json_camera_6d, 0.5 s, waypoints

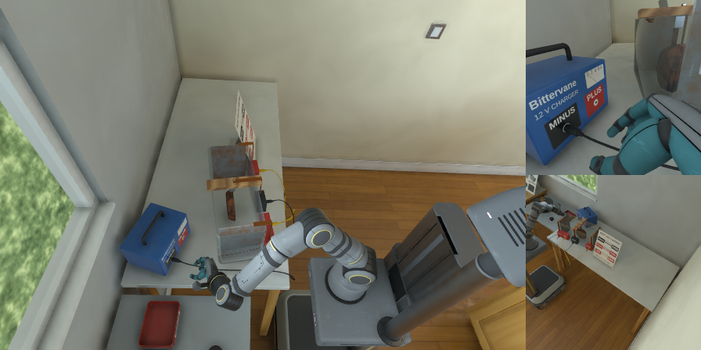R -231 321 1022, -77 32 55, 15 -75 65, 16, tips 13 19 105, 13 60 105, 5 36 62. Base. Camera 1906, 7 -65 -76
{"arm": {"position": [-0.231, 0.321, 1.022], "rotation": [-0.618, -0.583, -0.528, 0.148, -0.746, 0.650], "gripper": 0.016, "thumb": [0.013, 0.019, 0.105], "index": [0.013, 0.060, 0.105], "middle": [0.005, 0.036, 0.062]}, "base": [0.000, 0.000, 0.000]}

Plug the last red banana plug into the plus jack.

{"arm": {"position": [-0.225, 0.326, 1.018], "rotation": [-0.622, -0.574, -0.533, 0.133, -0.748, 0.650], "gripper": 0.016, "thumb": [0.013, 0.019, 0.105], "index": [0.012, 0.060, 0.105], "middle": [0.005, 0.036, 0.063]}, "base": [-0.001, 0.000, 0.000]}
